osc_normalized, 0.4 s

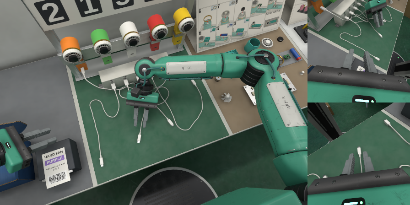R 451 46 61, -68 35 -64, 46 89 0, 23. L 472 325 181, 26 -72 -64, -94 -34 1, 27. Base. Camera 253 84 766, 34 -15 -93, -34 -94 3

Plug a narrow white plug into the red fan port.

[-0.028, 0.010, -0.017, 0.000, 0.000, 0.000, 0.59, 0.000, 0.000, 0.000, 0.000, 0.000, 0.000, 0.51, 0.000, 0.000, 0.000]
